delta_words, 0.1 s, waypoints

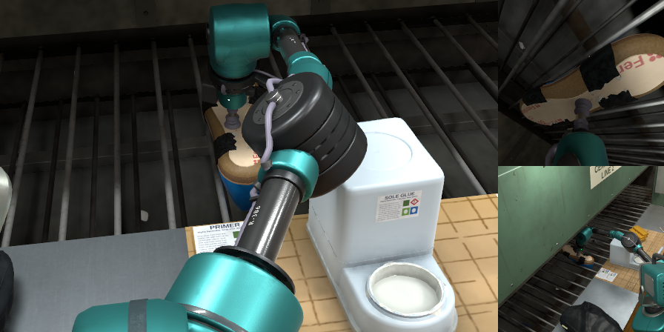R -33 563 916, -5 94 33, -26 31 -92, 0. Camera 609, -1 57 82, 100 1 0

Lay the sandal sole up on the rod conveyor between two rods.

R down 5 away 1 tipaway 0
